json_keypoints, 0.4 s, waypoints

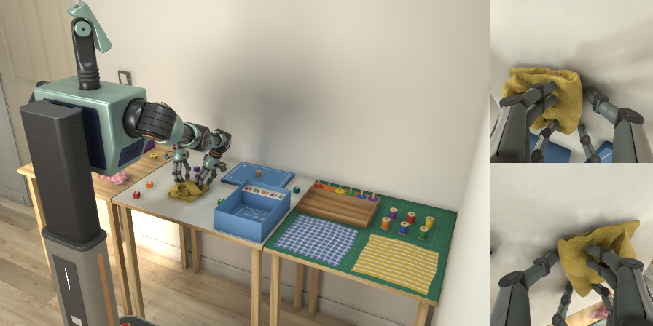R 573 -56 826, -25 27 -93, -95 10 28, 43, tips 0 -30 145, 12 31 147, -12 30 147. L 564 48 826, -25 -28 -93, 96 9 -28, 43, tips 0 30 145, 12 -30 147, -12 -30 147. Base. Camera -924 -1069 1819, 79 42 -44, 47 -88 0
{"right": {"points": [602.7, -88.8, 937.4, 603.2, -59.6, 816.8, 542.6, -53.1, 834.8], "thumb": [0.0, -30.1, 145.3], "index": [11.5, 30.5, 146.7], "middle": [-11.5, 30.5, 146.7]}, "left": {"points": [593.6, 80.9, 937.1, 594.1, 50.3, 816.9, 534.1, 44.7, 834.4], "thumb": [0.0, 30.0, 145.3], "index": [11.5, -30.0, 146.8], "middle": [-11.5, -29.9, 146.8]}, "base": [0.0, 0.0, 0.000]}

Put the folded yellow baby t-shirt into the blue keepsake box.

{"right": {"points": [602.6, -88.6, 935.7, 595.8, -58.7, 817.2, 549.0, -53.7, 831.3], "thumb": [0.0, -22.8, 145.5], "index": [11.5, 22.6, 146.7], "middle": [-11.5, 22.2, 146.7]}, "left": {"points": [593.0, 81.0, 934.1, 585.1, 49.8, 816.2, 540.4, 45.6, 829.6], "thumb": [0.0, 21.6, 145.7], "index": [11.5, -21.0, 146.8], "middle": [-11.5, -21.2, 146.8]}, "base": [-0.1, -0.2, 0.000]}
